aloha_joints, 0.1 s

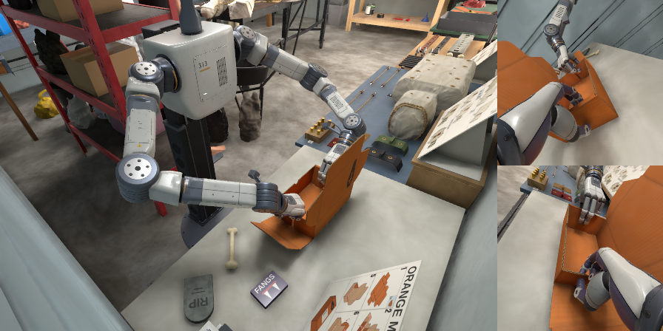R joints 66 44 -90 87 104 -44 -34, 523 -122 821, -17 9 -98, 41 91 1, 0, tips 15 38 105, 19 53 107, 7 45 62, -11 43 56, -22 42 50. L joints 52 39 -68 76 118 -55 -80, 550 103 830, 4 -32 -95, 1 95 -32, 40, tips 15 -19 124, 24 -74 125, 7 -74 125, -10 -38 58, -22 -39 58. Torso joints 708. Base. Camera 838 -640 1555, -51 56 -65, 77 64 -5
[0.909, 0.673, -1.188, 1.319, 2.052, -0.961, -1.398, 0.42, 0.015, -0.019, 0.124, 0.024, -0.074, 0.125, 0.007, -0.074, 0.125, -0.010, -0.038, 0.058, -0.022, -0.039, 0.058, 1.150, 0.765, -1.564, 1.518, 1.823, -0.763, -0.587, 0.00, 0.015, 0.038, 0.105, 0.019, 0.053, 0.107, 0.007, 0.045, 0.062, -0.011, 0.043, 0.056, -0.022, 0.042, 0.050, 0.708, 0.000, 0.000, 0.000]

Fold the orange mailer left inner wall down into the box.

[0.913, 0.617, -1.212, 1.229, 2.055, -1.010, -1.400, 0.38, 0.015, -0.023, 0.124, 0.024, -0.072, 0.125, 0.007, -0.073, 0.125, -0.010, -0.041, 0.068, -0.021, -0.039, 0.059, 1.136, 0.747, -1.563, 1.479, 1.845, -0.778, -0.613, 0.00, 0.018, 0.043, 0.103, 0.019, 0.050, 0.105, 0.007, 0.045, 0.062, -0.011, 0.043, 0.056, -0.021, 0.041, 0.051, 0.706, 0.000, 0.000, 0.000]
